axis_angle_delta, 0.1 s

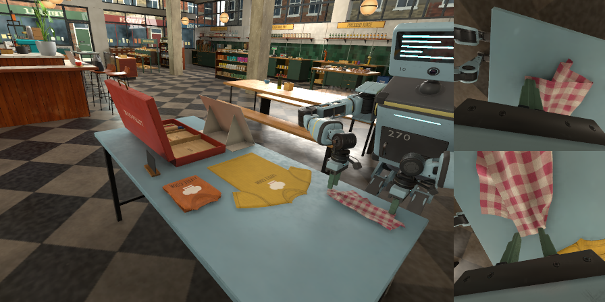R 504 -142 36, 0 1 -100, 100 0 0, 36. L 456 88 13, 0 -1 -100, 100 1 0, 0. Base. Camera 1462 234 588, -59 -69 -41, -77 64 4

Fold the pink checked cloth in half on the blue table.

right position: 0.0 0.0 0.0
left position: -0.5 0.1 -0.3; rotation: 0.23 0.96 0.13 0.3; gripper: 0.0
